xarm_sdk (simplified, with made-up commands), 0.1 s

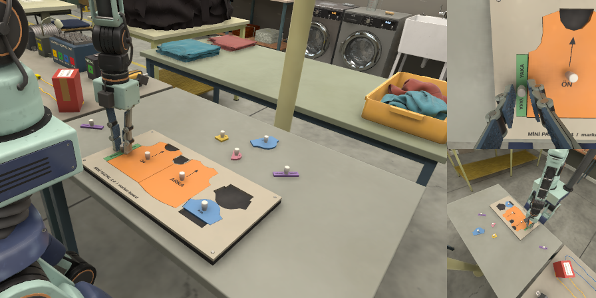R 326 126 30, -1 0 -100, 27 -96 0, 23. Base. Camera -113 -548 498, 68 51 -52, 63 -77 7
arm.set_servo_cartesian([326.1, 126.2, 30.0, -179.8, 0.3, 15.6])
arm.set_gripper_position(141)
base.move(0.0, 0.0, 0.0)

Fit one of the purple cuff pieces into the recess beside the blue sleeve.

arm.set_servo_cartesian([326.2, 126.7, 38.0, -179.8, 0.3, 15.6])
base.move(0.0, 0.2, 0.0)
